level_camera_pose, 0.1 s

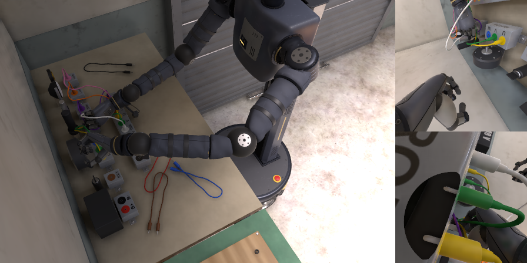R -460 1143 848, -94 34 8, -13 -12 -99, 0, tips 14 41 106, 19 54 108, 7 45 63, -10 43 56, -22 42 51. L -376 982 574, -79 41 -47, 51 0 -86, 11, tips 17 -29 106, 17 -65 108, 6 -44 74, -10 -40 66, -21 -39 60. Base. Camera 1214, 0 82 57, 100 0 0
R385786462406534508487488401000t500500500i500500500m500500500r500500500l500500500 L406745394421541453551500414011t500500500i500500500m500500500r500500500l500500500 B500500500

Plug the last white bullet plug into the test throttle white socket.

R384790463407535509486490401000t509527476i508470473l501499500 L405746393422541453551500414010l501500500
